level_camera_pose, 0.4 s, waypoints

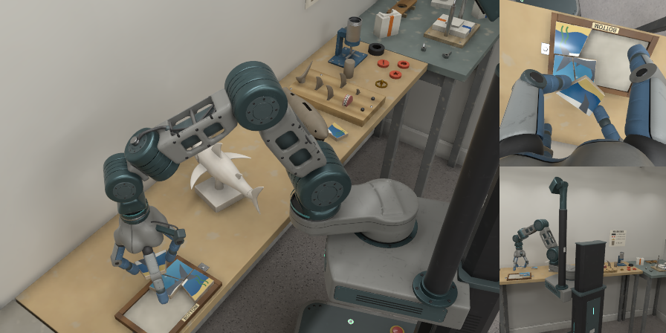R -218 971 759, 8 100 3, -93 9 -35, 58, tips 0 -38 157, 98 0 156, 0 39 157, -99 0 155. Base. Camera 1058, 0 67 74, 100 1 0
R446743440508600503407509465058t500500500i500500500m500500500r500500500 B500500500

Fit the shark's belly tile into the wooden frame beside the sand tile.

R457747427509599510435514425043t500510497m500485496r502500501
